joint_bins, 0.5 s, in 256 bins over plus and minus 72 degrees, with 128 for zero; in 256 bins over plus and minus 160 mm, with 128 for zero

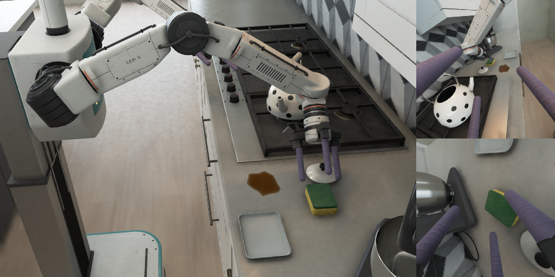R joints 116 -13 -10 60 120 82 123, 750 -352 89, -4 -76 -65, -85 37 -38, 97. L joints 137 71 31 127 44 -29 53, 547 108 244, 36 -93 -7, -93 -35 -12, 116. Torso joints 763. Camera 393 -1215 814, 5 83 -56, 100 -9 -3

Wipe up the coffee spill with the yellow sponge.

124 132 127 128 127 122 132 213 128 128 128 128 128 128 128 255 128
